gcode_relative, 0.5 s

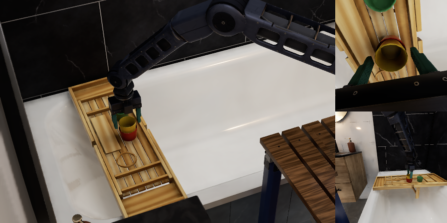R 746 586 644, 0 0 -100, 0 -100 0, 78. Camera -748 927 2047, 71 -24 -67, -35 -94 -4

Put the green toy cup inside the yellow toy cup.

G91 G1 X47.8 Y-3.1 Z15.9 A0.0 B0.0 C0.0 S69.6
